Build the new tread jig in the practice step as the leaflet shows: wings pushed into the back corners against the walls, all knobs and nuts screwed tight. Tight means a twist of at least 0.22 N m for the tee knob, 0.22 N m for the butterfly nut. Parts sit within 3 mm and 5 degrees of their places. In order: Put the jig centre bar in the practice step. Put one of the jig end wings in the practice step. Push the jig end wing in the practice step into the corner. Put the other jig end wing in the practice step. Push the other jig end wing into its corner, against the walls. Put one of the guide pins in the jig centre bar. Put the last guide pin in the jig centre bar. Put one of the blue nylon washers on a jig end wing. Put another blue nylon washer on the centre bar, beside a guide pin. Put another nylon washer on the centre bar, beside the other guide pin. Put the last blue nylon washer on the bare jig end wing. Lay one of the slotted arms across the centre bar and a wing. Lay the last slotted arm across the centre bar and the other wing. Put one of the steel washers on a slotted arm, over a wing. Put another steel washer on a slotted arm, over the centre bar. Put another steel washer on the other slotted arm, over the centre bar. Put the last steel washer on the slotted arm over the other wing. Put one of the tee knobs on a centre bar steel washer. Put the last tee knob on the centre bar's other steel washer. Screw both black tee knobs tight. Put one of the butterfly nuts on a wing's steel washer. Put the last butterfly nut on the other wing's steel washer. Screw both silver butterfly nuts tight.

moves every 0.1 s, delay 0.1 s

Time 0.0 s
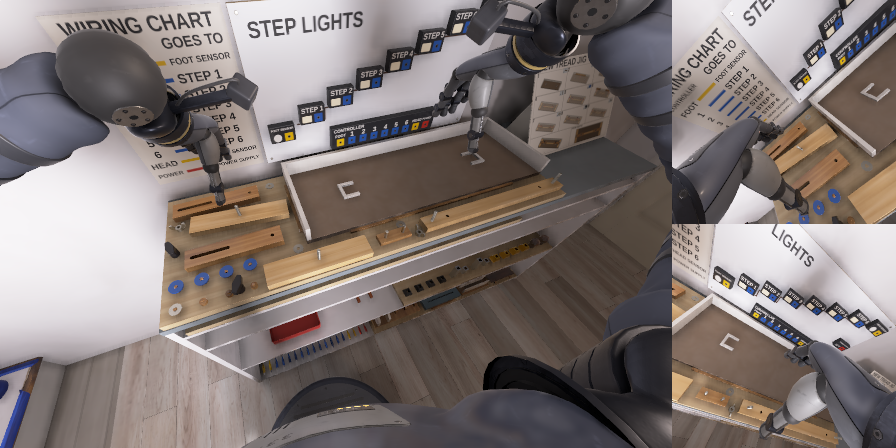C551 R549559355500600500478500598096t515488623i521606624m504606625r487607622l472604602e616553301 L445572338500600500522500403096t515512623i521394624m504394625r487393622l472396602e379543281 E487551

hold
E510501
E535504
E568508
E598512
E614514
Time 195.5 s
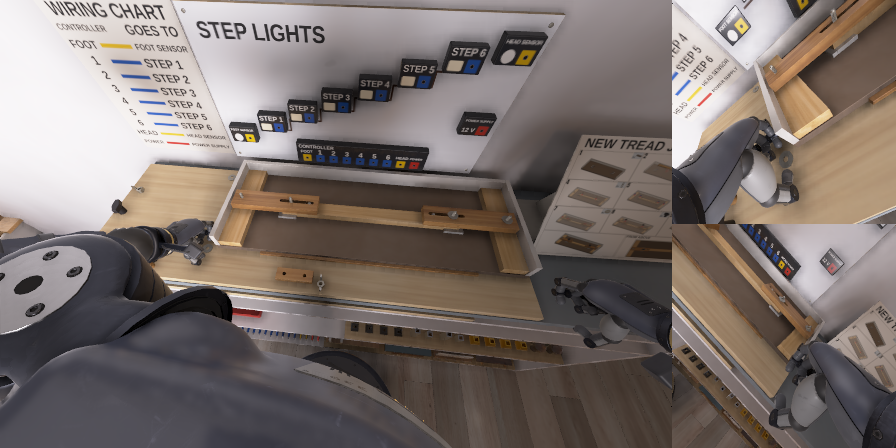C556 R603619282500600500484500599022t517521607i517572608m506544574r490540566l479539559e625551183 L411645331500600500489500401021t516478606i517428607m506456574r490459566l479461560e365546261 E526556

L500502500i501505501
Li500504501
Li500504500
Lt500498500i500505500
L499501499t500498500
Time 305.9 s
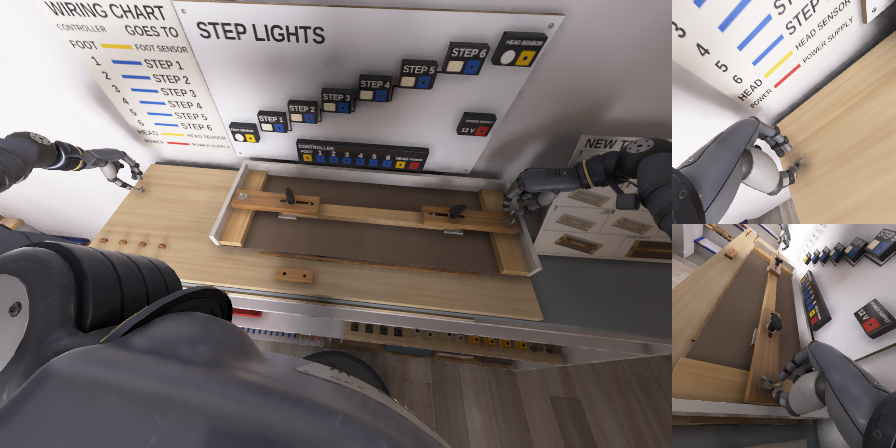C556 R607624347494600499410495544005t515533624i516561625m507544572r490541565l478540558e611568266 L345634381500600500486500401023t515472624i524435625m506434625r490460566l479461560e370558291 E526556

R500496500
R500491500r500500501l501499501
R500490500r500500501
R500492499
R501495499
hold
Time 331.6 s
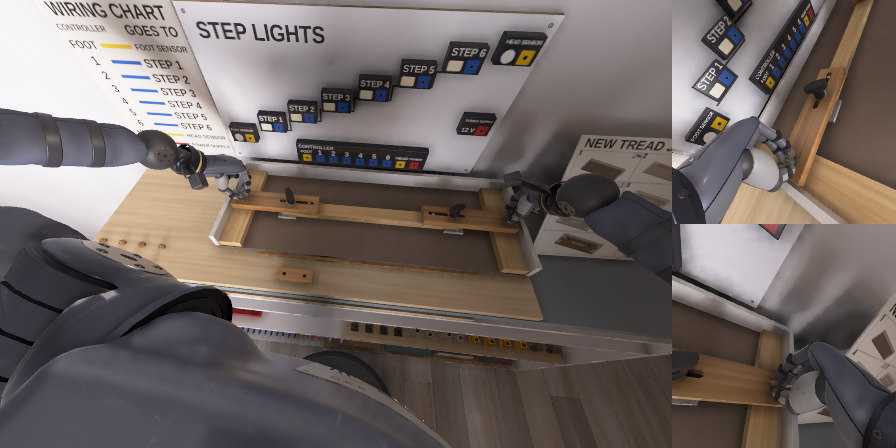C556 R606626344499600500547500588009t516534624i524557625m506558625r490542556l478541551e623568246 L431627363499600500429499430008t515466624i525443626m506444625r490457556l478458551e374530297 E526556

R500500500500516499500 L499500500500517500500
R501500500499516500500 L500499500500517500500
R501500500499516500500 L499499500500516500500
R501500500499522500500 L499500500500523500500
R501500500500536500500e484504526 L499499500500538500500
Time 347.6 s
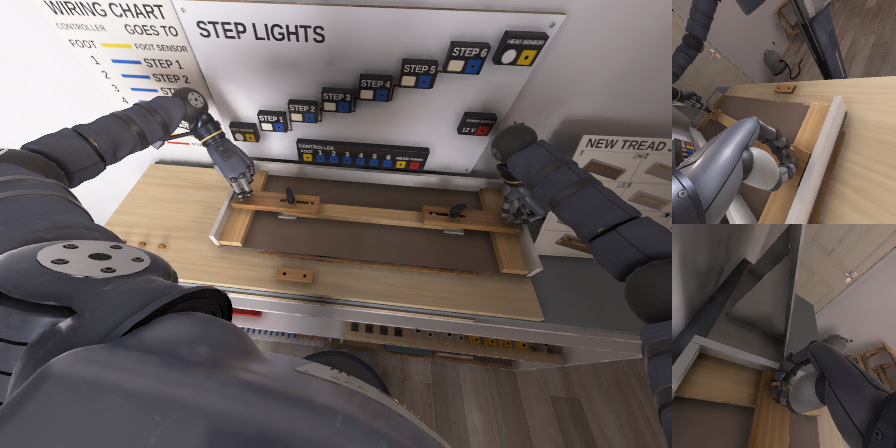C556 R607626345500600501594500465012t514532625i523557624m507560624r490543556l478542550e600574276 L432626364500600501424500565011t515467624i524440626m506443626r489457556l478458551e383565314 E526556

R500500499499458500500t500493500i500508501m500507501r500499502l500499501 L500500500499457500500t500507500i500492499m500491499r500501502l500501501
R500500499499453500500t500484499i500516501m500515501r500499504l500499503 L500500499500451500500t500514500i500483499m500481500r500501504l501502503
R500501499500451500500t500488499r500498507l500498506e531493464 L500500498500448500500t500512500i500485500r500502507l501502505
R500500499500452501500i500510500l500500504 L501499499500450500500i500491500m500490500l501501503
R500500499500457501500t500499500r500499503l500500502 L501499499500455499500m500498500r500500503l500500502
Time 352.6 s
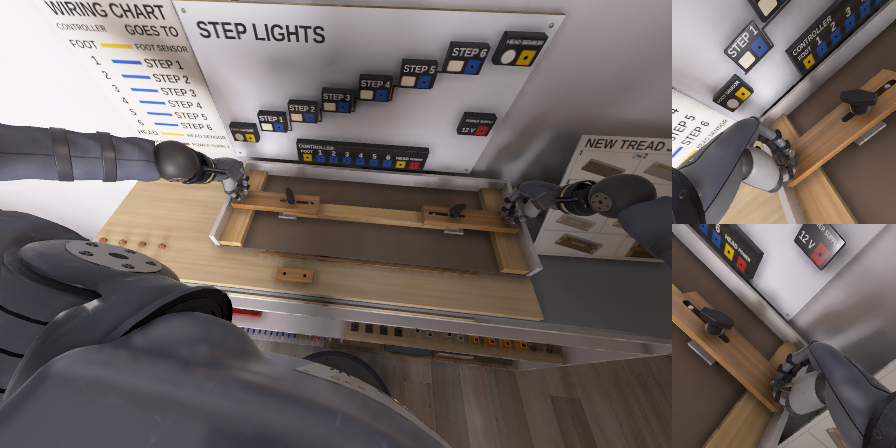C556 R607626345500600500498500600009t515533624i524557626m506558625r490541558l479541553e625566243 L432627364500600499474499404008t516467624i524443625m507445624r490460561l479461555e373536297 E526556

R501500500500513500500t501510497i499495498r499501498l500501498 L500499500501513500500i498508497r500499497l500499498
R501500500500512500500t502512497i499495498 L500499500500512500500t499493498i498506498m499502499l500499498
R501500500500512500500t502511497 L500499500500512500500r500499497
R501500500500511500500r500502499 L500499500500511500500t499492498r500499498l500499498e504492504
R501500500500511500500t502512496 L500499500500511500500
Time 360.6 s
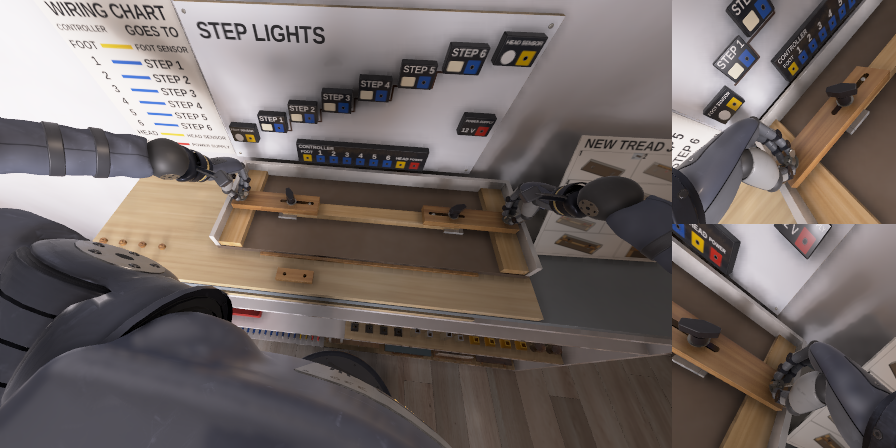C556 R607627345500600500514500599010t515533624i524557625m507559625r490542557l478541552e625565244 L432627364500600500458500409008t515467624i524443626m506446624r491460560l479460554e374532296 E526556

R501500500500510500500t502514495i498494498r499501499 L501499500500510500500
R501500500500510500500t502515495m499494497 L501499500500510500500
R501499501500510500500r500501499 L500499499500510500500r500499499l500499499e507489506
R501499501500510500500 L500499499499510500500e508487507
R501499501500510500500 L501499498499510500500
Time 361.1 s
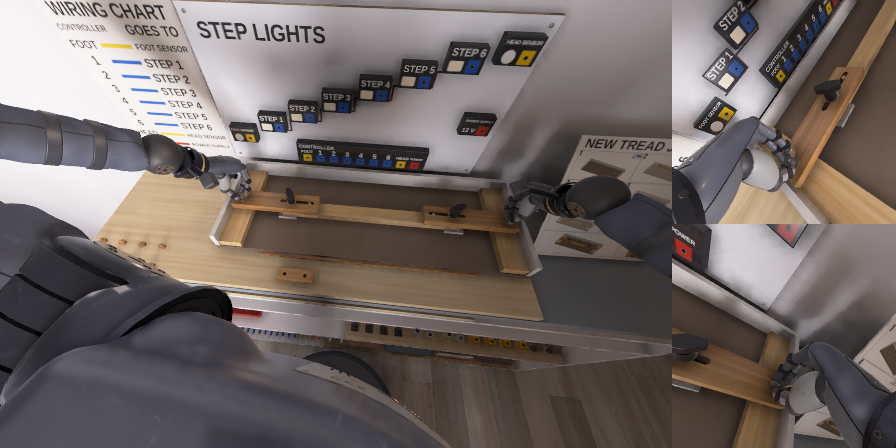C556 R607627345500600500532500595009t515533624i523557625m506558625r490543556l478542551e624566245 L432627364500600500442500419008t515467624i524442626m506445624r490460557l479460552e377527299 E526556

R501499501500510500500 L499499500501510501500t501488497i498508497m500505498r500498499l500499499
R501499500500512500500 L499499501501512501500t502487496i498509496m500506497
R501499500500514500500 L500499500500515500500t501488497i498508497m500505498
R501499501500515500500 L501500500500516499500t500488496i498510497r499499499
R501499501500515500500 L501499499500516500500t499491498i498508498m499503499
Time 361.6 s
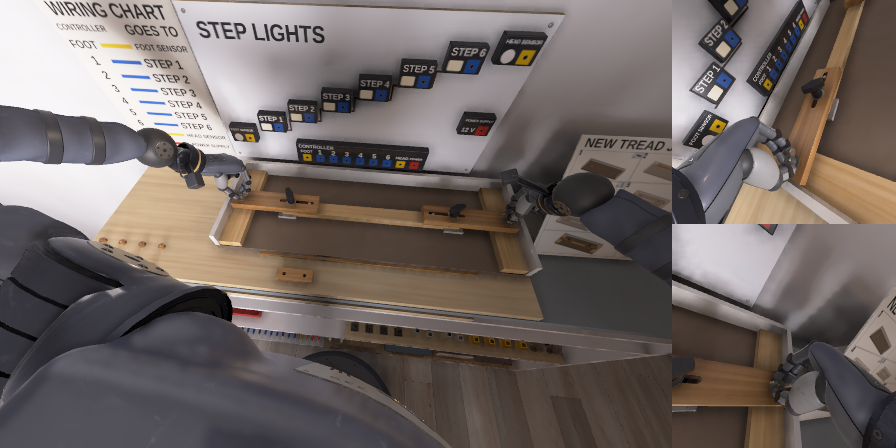C556 R607627345500600500552500585009t515533624i523557625m506558625r490543556l478542551e623567248 L431627364500600500425500434008t516467624i524442626m506446624r490458556l478458551e375530298 E526556

R501500500500515500500t502515495m500496498 L501499499500516500500t499490497
R501500501499515500500 L501500499500516500500t499491497i498508497r500499500
R501499501499517500500e493499514 L501500500500518500500t500491497
R501499501499531500500 L500500500500532501500
R501500501500546500500 L500499500500547501500
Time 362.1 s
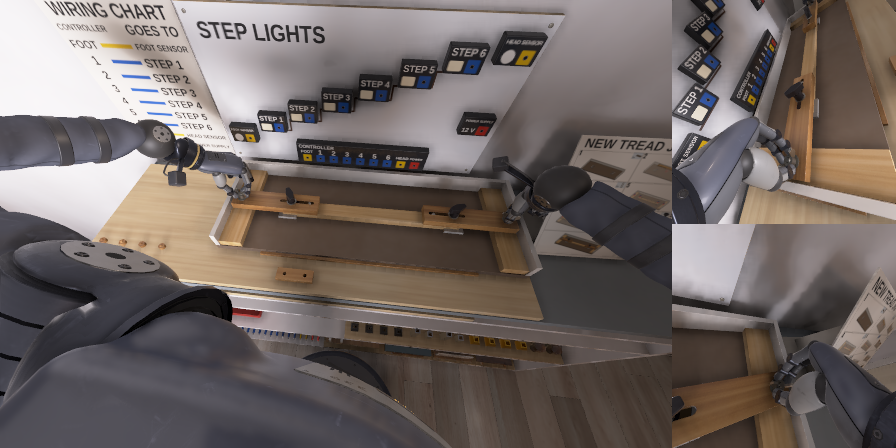C556 R607627345499600500576500565009t515533624i523556625m506558625r490543556l478542551e620569253 L432627364500600500408500462008t515467624i524442626m505446625r490457556l478458551e373539298 E526556

R501500501500553499500e471507539 L500499500500555500500
R501499501499554499500 L500499500500557500500
R501499500499555500500 L500499500500556501500t501489497i498508497m500504498
R501500500499551500500t503512497i500498499m500497499 L499499500500552501500t500491498i499507498
R501499500499531500500t502504499i500499500m500499500 L499498500499531501500t500497499i500502499m500501499
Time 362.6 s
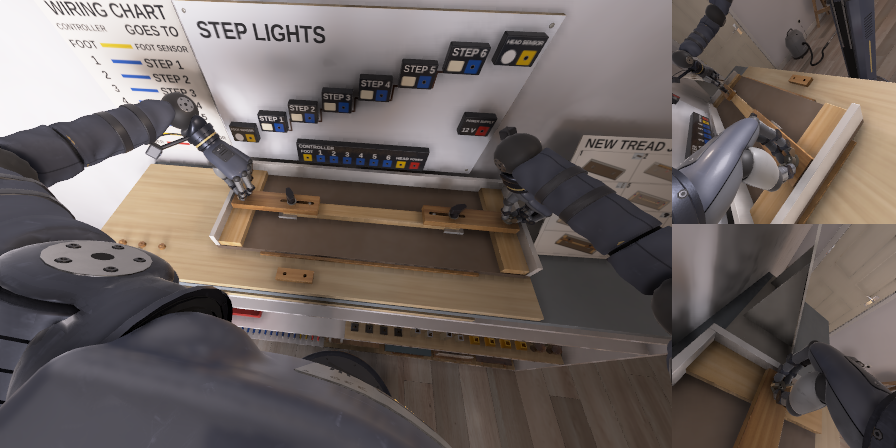C556 R607627345500600501597500474009t512533624i523555624m506558624r490543556l478542551e605573271 L432627364501600501418500557008t515466624i524442626m505446625r490457556l478458551e380560310 E526556

R500498499499507500500t501499500i500501500m500501500 L499497500499507501500t500501500i500499500m500499500
R500498499500487500500t502497500i500503500m500502499e510496494 L499497499500487502500t500503500i500498500m500498500
R500499499500473500500t501497500i500504500m500503499 L499497499500473501500t500504500i499498500m500497500
R500500499500462500500t501496500i500505500m500504500 L499499499500461500500t500505500i500497500m500496500
R500500499500454500500t501488500i500514501m500512501r500498504l501498503e531494470 L500500499500452500500t500511500i499488499m500484500r500502503l500501504
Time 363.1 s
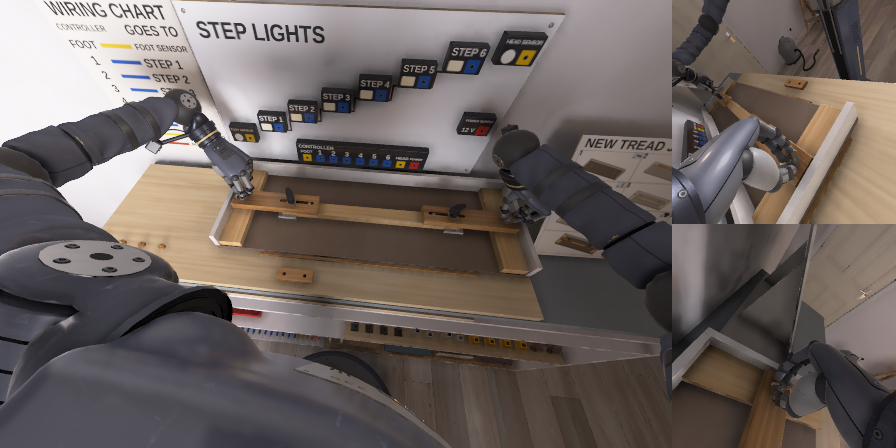C556 R607626345500600500599500484015t513530624i523558624m506561624r490543556l478542551e603572273 L432626364500600500413501549014t515469624i524439626m506442625r490457556l478458551e381562312 E526556

R500500499499451501500t501487500i500517501m500514501r500499504l500499502 L500500499500448501500t500514500i500485499m500481500r500501503l500501503
R500500499500451501500t501491500r500498507l501498505 L500500499500448500500t500510500m500485500r500502506l501502506
R500501499500455501500t501496500m500506500l500499503e524492466 L500500499501453500500i500494500r500501504l500501503
R500501499500459500500r500500504 L499501499501457500500m501499500
R499500500500467500500r500500502l500500502 L500501500501464500500r500500502l500500502e500474491
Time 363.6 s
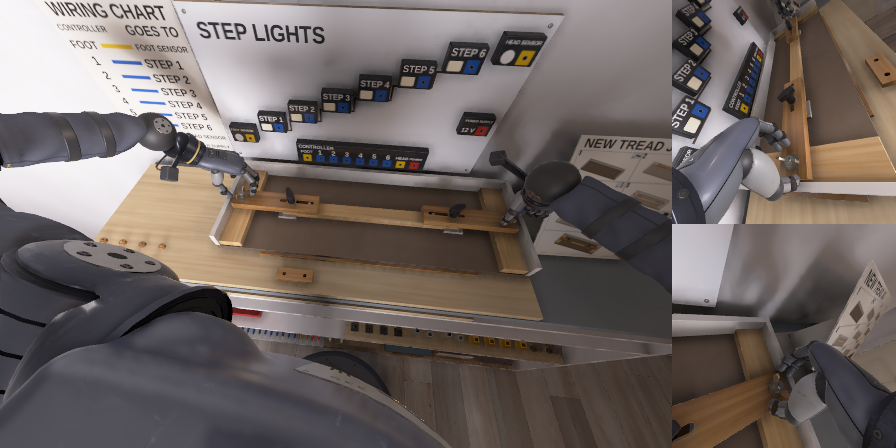C556 R607627345500600500576500564044t514517624i523576626m506576625r490540563l478540556e618569256 L431626364499600500407499463044t515482624i524423625m506424625r490459562l478460556e373541300 E526556

R499500500500478501500r500500502 L501500500500477499500r500500502
R500500501501487501500r500500502 L501499500500487499500r500500502
R501500501501491501500r500500502l500500502 L499500500500490500500r500500502l501500502
R500500500500491500500 L499500500501490500500
R501500499500491500500 L500500500501490500500
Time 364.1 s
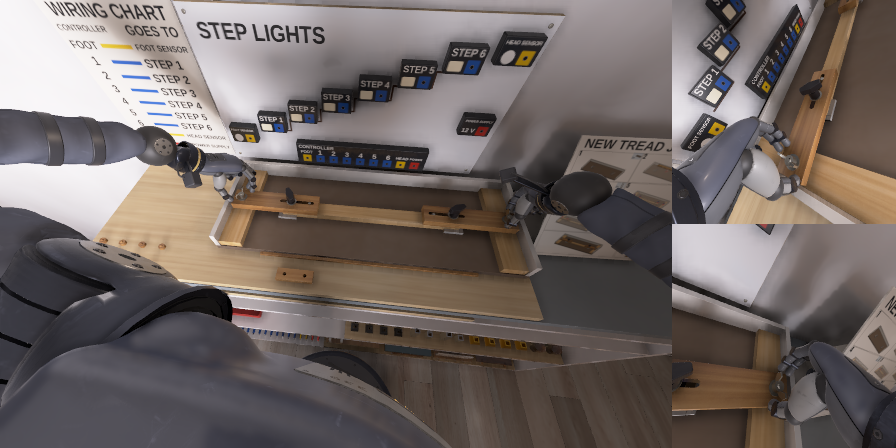C556 R607627345500600500550500586044t515517624i523576626m506576625r490541566l478539558e623568248 L431626364500600500426500433044t515483624i524423626m507424625r490459565l478461559e374532297 E526556

R500500499500491500500l501500501 L499500500500490501500r500501501e514475512
R500500500500491500500 L501500498499491500500e514478512
R500500501500490501500 L502500498499491499500
R501500500500491501500 L501500500500490499500e494509494
R500499499500490500500 L499500500500489500500
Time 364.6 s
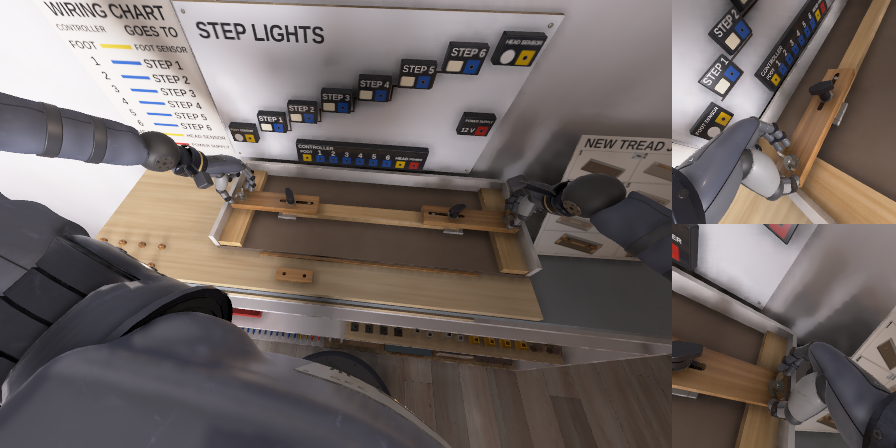C556 R607627345500600500534500594044t515517624i523576626m506576625r490541566l479539560e623567246 L431626363500600499439500421044t515483624i524423626m507424625r490460566l479461559e379523301 E526556

R499499499500484500500e503492497 L499500500500483500500
R499500500500477500500 L500500500500476500500
R501500500501473500500 L501500501501472501500
R501500500500471500500 L501500501501470501500
R501500500500469500500 L501500501500468500500
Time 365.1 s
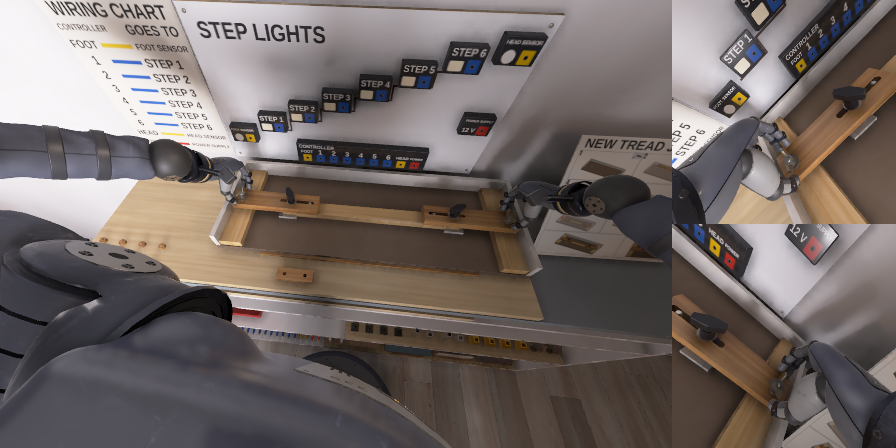C556 R607627345500600500497500600044t515517624i523576626m506576625r490541566l479539560e625564244 L432626364500600500474500403044t515483624i524423626m507424625r490460566l479461559e373534296 E526556

R500500501500467500500 L500500500500465500500
R500501500500465500500t500505500i500495500m500495500 L500500500500463500500t500495500i500506500m500505500
R499500500500461500500 L500501500500460500500
R500500500500458500500t500505500i500495500 L500501500499458500500t500495500i500506500m500505500
R500500500500455500500t500504500i500495500m500495500 L500501500499454500500t500496500i500506500m500505500
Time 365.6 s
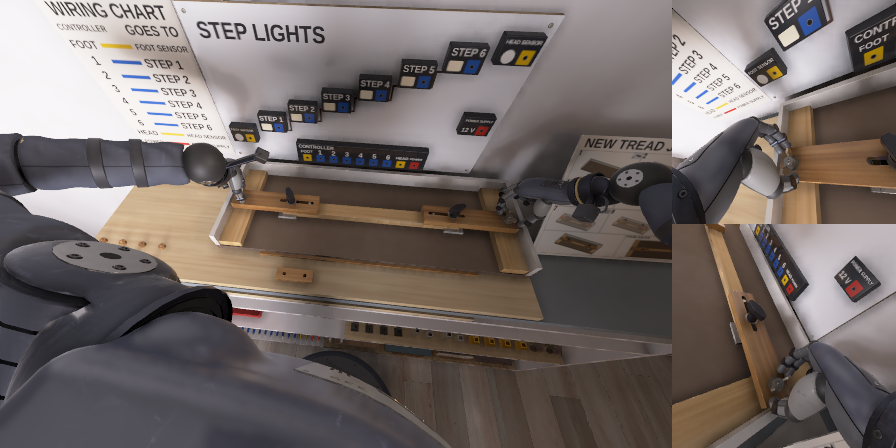C556 R607626345500600500437501577036t515521624i523571626m506572625r490541566l479539560e622568249 L431626364501600501541501409035t515479624i524429626m507428625r490460566l479461559e374548302 E526556

R500500500500455500500t500504500i500495500 L500501500499454501500t500496500i500506500m500505500
R499500501500470501500t500504500i500495500m500495500 L501502499499470501500t500496500i500506500m500505500
Rt500504500i500494500m500495500 Lt500496500i500506500m500505500
R500499498500498499500t500504500i500494500m500495500 L499500498499498500500t500496500i500506500m500505500
Rt500504500i500494500m500495500 Lt500495500i500506500m500505500
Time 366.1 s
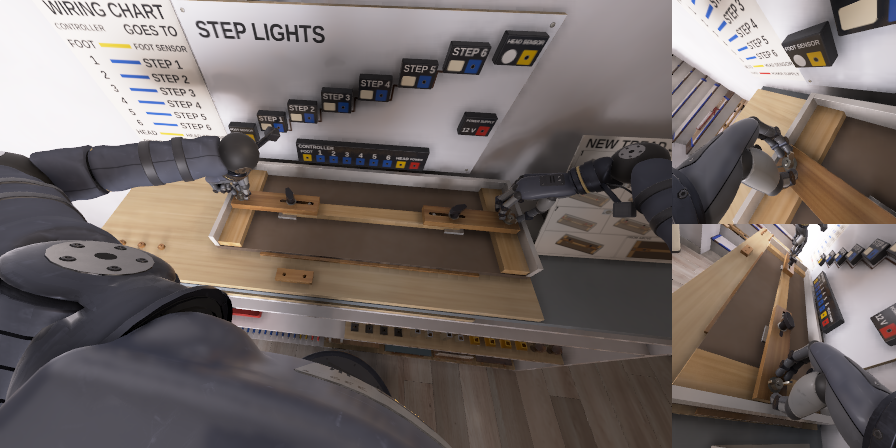C556 R607627345499600500407499536024t515526624i523564626m506565625r490541566l479539560e612569264 L432627363500600501581500442022t515473624i524437626m507435625r490460566l479461559e382565311 E526556

Rt500505500i500494500m500495500 Lt500495500i500506500m500505500
Rt500505500i500494500m500495500 Lt499495500i500506500m500505500
Rt500505500i500499499m501500500 Lt499495500i500507500m500505500
Rt500505500m500501500 Lt499500500i499501499m500505500
Rt500503499i500496499m500498499 Lm500505500
